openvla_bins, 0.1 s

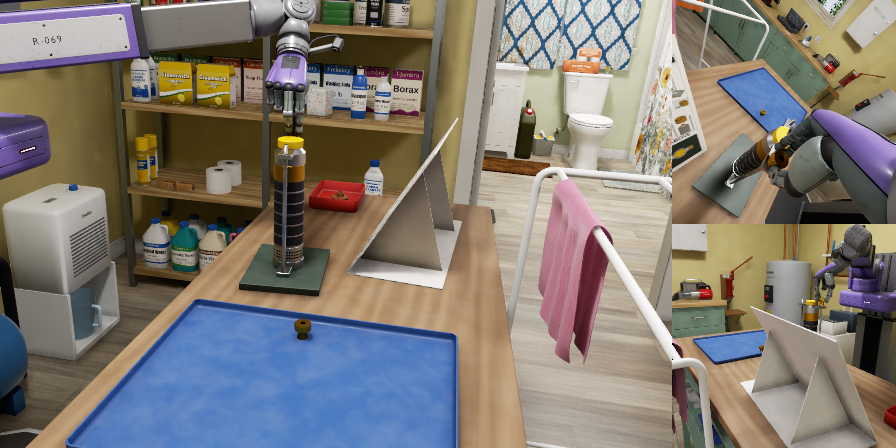R -79 -189 1143, -5 94 34, -5 34 -94, 22, tips 15 28 122, 24 65 123, 6 64 123, -7 29 65, -17 31 57. Base. Camera 503, 5 -94 -34

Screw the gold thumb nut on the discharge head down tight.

128 128 128 130 96 117 59 128 127 128 128 128 128 128 129 128 128 128 127 128 128 128 128 128 128
